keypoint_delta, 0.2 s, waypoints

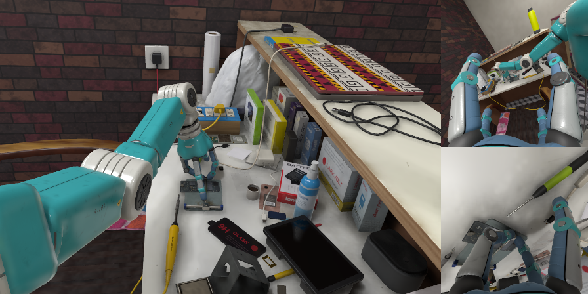R -3 509 718, 33 94 1, 94 -33 -1, 3, tips 0 -8 121, 79 0 120, 0 8 123, -82 0 119. L -565 202 393, 97 7 22, 23 -31 -92, 126, tips 0 73 123, 73 0 123, 0 -73 123, -73 0 123. Camera 528, 3 51 86, 100 -7 0

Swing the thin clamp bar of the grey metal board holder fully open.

R496501506508497507500499509t500520486i496500502m500467470r504500502 L501500501499501499499498499
